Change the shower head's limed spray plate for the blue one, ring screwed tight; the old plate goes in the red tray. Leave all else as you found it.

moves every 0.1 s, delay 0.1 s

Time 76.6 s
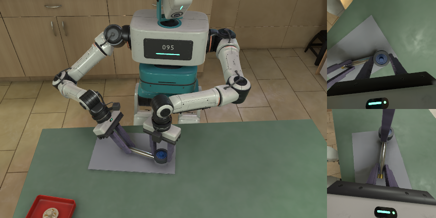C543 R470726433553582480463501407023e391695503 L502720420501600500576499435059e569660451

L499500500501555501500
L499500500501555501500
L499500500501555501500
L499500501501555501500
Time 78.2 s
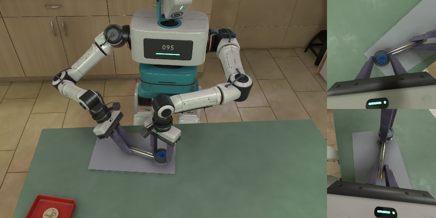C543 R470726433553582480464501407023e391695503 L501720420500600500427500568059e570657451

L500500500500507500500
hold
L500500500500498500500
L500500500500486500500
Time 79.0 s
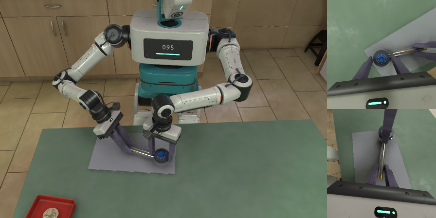C543 R470726433553582480464501407023e391695503 L501720420500600500403500524069e570657451

L500500500500448500500
L500500500501448500500
L500500500501448500500e498506500
L500500500500448499500
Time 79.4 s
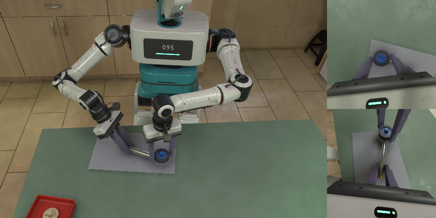C543 R470726433553582480464501407023e391695503 L501720420500600500414500448069e570658451

L500500500500448499500
L500500500500448500500
L500500500500449500500
L500500500500449500500
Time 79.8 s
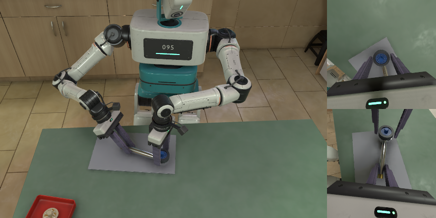C543 R470726433553582480464501407023e391695503 L501720420500600500466500406069e569659451

L500500500500448500500
L500500500500448500500
L500500500500448500500
L500500500500448500500
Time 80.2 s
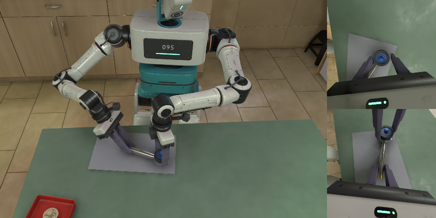C543 R470726433553582480464501407023e391695503 L501720420500600500551500414069e569660451

L500500500500450500500
L500500500500456500500
L500500500500465500500
L500500500500480500500
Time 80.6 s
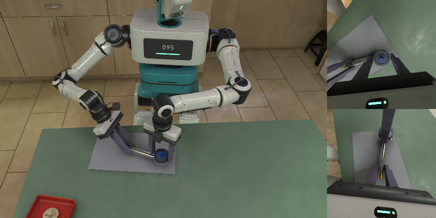C543 R470726433553582480464501407023e391695503 L501720420500600500593500463069e569661451

hold
hold
L500501500500500500460
L500501500500500500460
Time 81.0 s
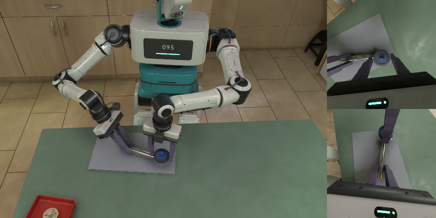C543 R470726433553582480464501407023e391695503 L501720420500600500595500469069e569661451

L500500500500500500460
L500500500500500500460
L500500500500500500490
L500500500500500500490
L500500500500500500490
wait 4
L500500500500513500500
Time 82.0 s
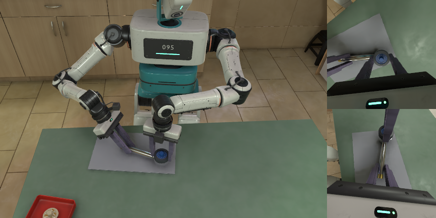C543 R470726433553582480464501407023e391695503 L501720420500600500595500469059e569661451

L500500500500527500500
L500500500500537500500
L500500500500543500500
L500500500500546500500
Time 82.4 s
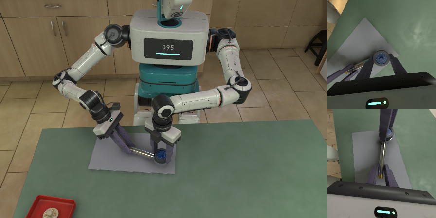C543 R470726433553582480464501407023e391695503 L501720420500600500567500426059e569660451

L500500500500547500500
L500500500500547500500
L500500500500547500500
L500500500500547501500
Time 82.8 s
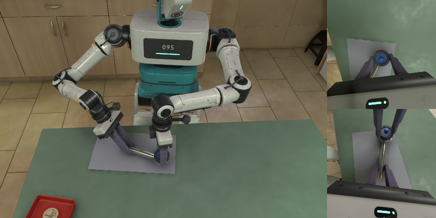C543 R470726433553582480464501407023e391695503 L501720420501600500503500400059e569659451

L500500500500547501500
L500500499500547500500
L500500499500547500500
L500500500500547500500
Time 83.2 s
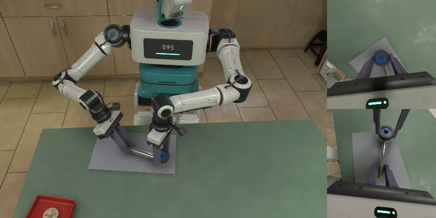C543 R470726433553582480463501407023e391695503 L501720420500600500437500422059e569658451

L500500500500546500500
L500500500500541501500
L500500500500535501500
L500500500500529500500
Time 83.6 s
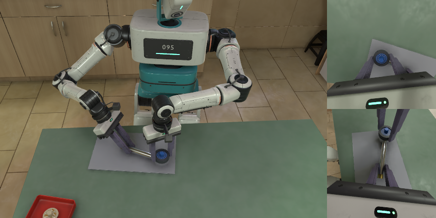C543 R470726433553582479463501407023e391695503 L501720420500600500404500472059e569658451

L500500500500524500500
L500500500500520500500
L500500500500518500500
L500500501500515500500
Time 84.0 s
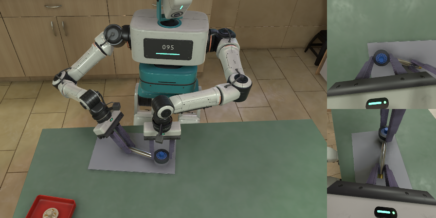C543 R470726433553582479462501407023e391695503 L501721420500600500400500500059e569657451

L500500501500512500500
L500500501500508500500
hold
L500500500500504500500
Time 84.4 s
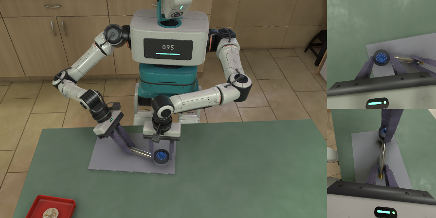C543 R470726433553582479462501408023e391695503 L501721420500600500400500508059e569657451

hold
hold
R500500500499498500527 L500500501500503500521
hold
hold
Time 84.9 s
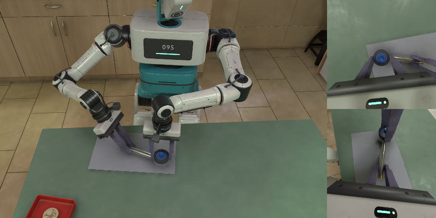C543 R470726433553582479462500408023e391695503 L501720420500600500400500509059e569657451

hold
hold
hold
R500500500
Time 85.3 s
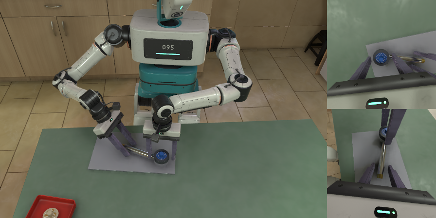C543 R470726433554582479463500407050e391695503 L501721420500600500401500511080e569657451

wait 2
R498496501 L500493499
R496492502 L500486500499500500503
R493485503 L500479500497500502500
R490480504500500500505 L501475500495500504508
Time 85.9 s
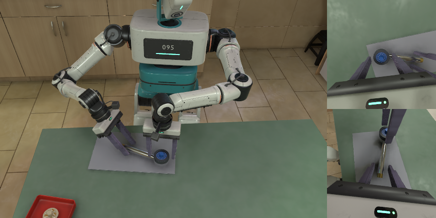C543 R469723433554582479463500407050e389694503 L501716420500600499401500511082e570655451

R489476506 L501473500491500506500
R489474510500500500520 L500475501488500507505
R490472514 L501477501486500509500
R491471517501499500515 L501478501485500510506
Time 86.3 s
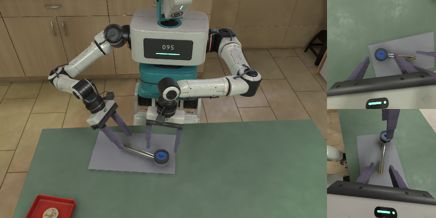C543 R464713437554582479463500407070e385688505 L501705420490598484401492512093e581651452

R493472518501499500500 L501479501485500509500
R494474517500500500506 L500480501486500508500
R495480513 L500484501490500507500
R496488509 L500490501494500505500
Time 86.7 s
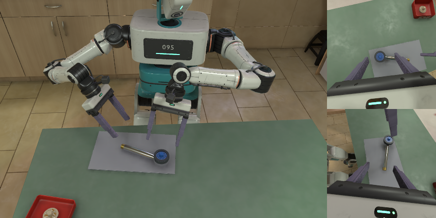C543 R461701444553582479463500407090e381683507 L502696421478590463403482515099e591649455

R498494504 L500496500497500502500
L500499500
hold
hold
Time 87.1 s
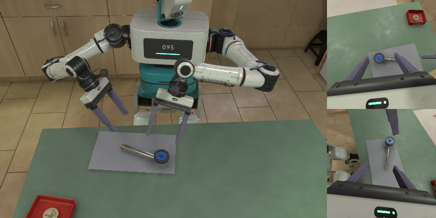C543 R460698446553582479464500407090e381682508 L502694421475588459403479516099e592649455

hold
hold
hold
hold
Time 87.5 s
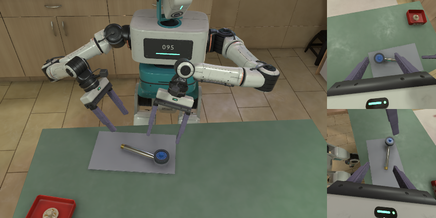C543 R460698446553582479464500407090e381682508 L502694421475588459403480516099e592649455

hold
hold
hold
hold
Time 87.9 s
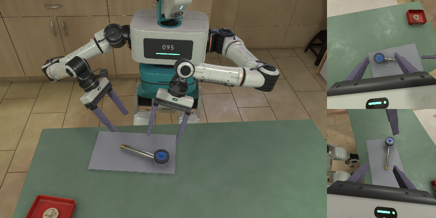C543 R460698446553582479464500407090e381682508 L502694421475588459403480516099e592649455

done
